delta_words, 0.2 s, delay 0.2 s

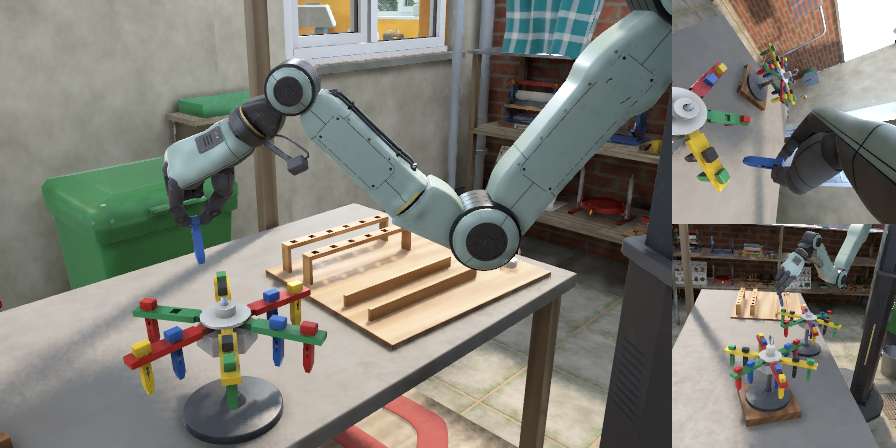R -227 311 897, -26 86 44, -91 -6 -41, 2, tips 21 40 148, 21 69 150, 8 54 76, -14 52 67. Base. Camera 582, -1 34 94, 100 2 0

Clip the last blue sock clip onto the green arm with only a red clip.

R left 3 up 16 near 36 tipaway 6 ccw 16 tipleft 4 close 2t501514496i502486495m500500500r500500500 B500500500
